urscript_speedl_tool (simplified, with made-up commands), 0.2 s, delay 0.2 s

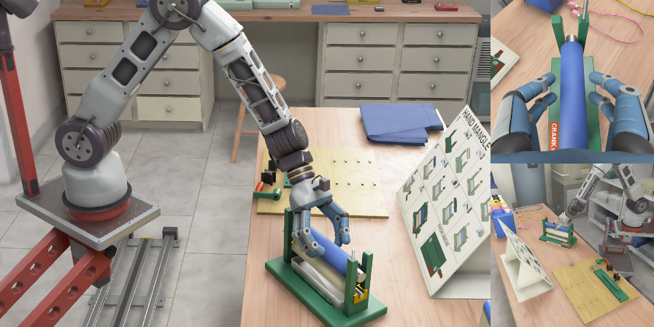R 173 811 1126, 35 76 -56, -85 1 -53, 50, tips 19 -33 146, 18 34 147, -18 35 147, -18 -35 147. Base. Camera 947, -1 47 88, 100 1 0

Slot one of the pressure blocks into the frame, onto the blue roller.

speedl(in_tool([0.043, -0.004, -0.092, 0.01, 0.00, -0.02]), a=5)
rq_move(152)
set_thumb([0.000, 0.000, 0.000])
set_index([0.000, 0.000, 0.000])
set_middle([0.000, 0.000, 0.000])
set_ring([0.000, 0.000, 0.000])
set_base([0.000, 0.000, 0.00])
